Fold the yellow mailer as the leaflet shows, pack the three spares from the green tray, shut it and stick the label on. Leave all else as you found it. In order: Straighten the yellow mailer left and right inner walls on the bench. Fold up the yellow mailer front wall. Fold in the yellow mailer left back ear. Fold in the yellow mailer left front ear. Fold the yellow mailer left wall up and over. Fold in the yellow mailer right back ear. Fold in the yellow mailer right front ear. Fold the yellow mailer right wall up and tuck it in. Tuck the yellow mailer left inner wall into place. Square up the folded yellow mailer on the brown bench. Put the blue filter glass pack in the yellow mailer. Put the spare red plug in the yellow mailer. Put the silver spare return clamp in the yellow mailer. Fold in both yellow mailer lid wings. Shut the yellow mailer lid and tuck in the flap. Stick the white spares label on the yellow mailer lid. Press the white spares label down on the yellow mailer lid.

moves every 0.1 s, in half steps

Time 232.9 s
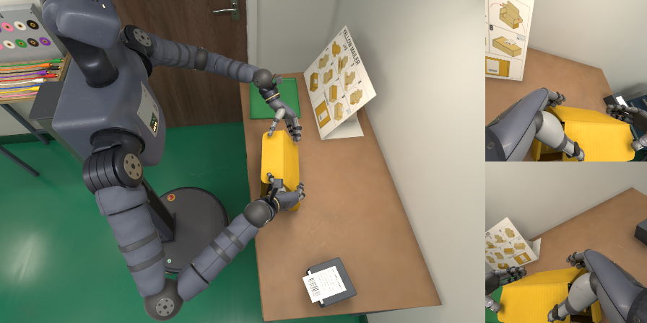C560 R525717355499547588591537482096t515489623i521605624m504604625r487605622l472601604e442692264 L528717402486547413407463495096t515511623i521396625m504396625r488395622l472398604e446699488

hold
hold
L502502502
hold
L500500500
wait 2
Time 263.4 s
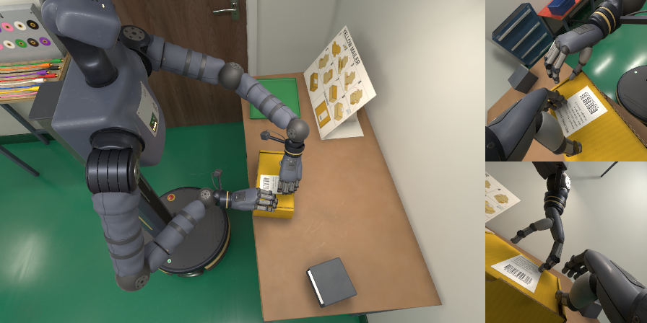C560 R512736345574567497567425497042t515517624i521574626m504574626r488575621l472576609e411715282 L526737368496598520513481597081t515501624i521406625m503405625r487405621l473405606e482679440

R498450478t498480499l501507500 L495444544m501500500
R497458464500500500500t499492499l500503500 L487450568m501501500
R497466452t501506501 L481458590
R497472444t502511501 L480462604e482488602
R497474440t502511501 L478464610e476482604
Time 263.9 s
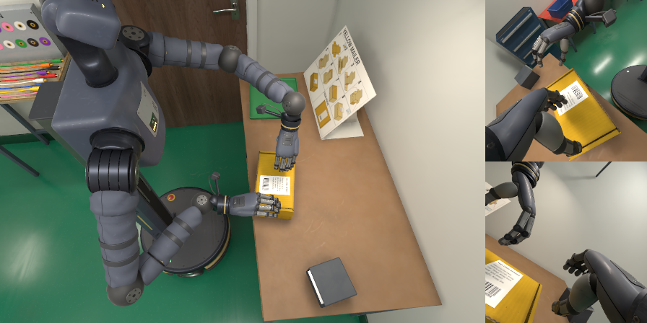C560 R511726334574567497567426497062t514505624i521582626m504582626r488583621l473584609e411706271 L522724388496598519513481597080t515501624i521406625m504405625r487405621l473405606e480675461

R497476440t501506500 L478464610
R497474440 L478462610
R497474440 L476462610
R497476440 L476464610
R499478444 L480466602
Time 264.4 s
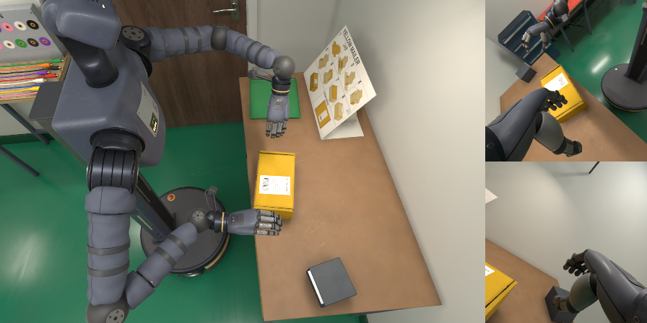C560 R511719318574567497567426497056t515511624i521582626m504582626r488583621l473584609e410688257 L516714418496598519513481597080t515501624i521406625m504405625r487405621l473405606e469671486

R499486466 L487478564
hold
hold
hold
R500500500 L502500500
